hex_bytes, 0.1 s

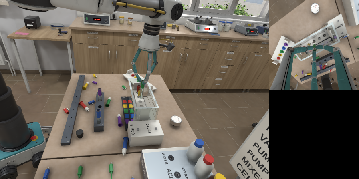R 73 344 591, -1 100 0, -78 -1 -62, 10, tips 0 -10 198, 11 6 199, -10 6 199. Base. Camera 526, 6 55 83, 100 -10 0

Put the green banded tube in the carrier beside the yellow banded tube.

7FD80180C800800800FFF800800800800800800800800800800800800
